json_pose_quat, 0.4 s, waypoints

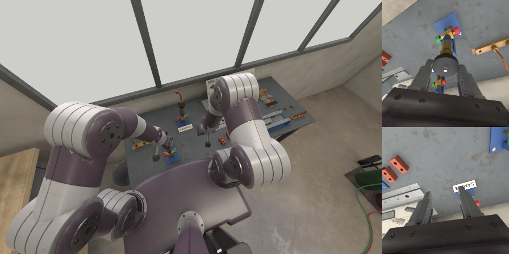R 327 -226 1018, 29 -4 -96, 14 99 0, 51. L 320 0 1060, 21 -15 -97, 60 80 1, 50. Base. Camera 4 -25 1728, 47 -18 -86, -36 -93 0
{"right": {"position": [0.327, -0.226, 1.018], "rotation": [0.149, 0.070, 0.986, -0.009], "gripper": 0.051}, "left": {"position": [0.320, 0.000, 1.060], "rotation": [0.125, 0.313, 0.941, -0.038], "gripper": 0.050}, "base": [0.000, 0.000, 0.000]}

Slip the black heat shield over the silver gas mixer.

{"right": {"position": [0.327, -0.227, 1.018]}, "left": {"gripper": 0.066}}
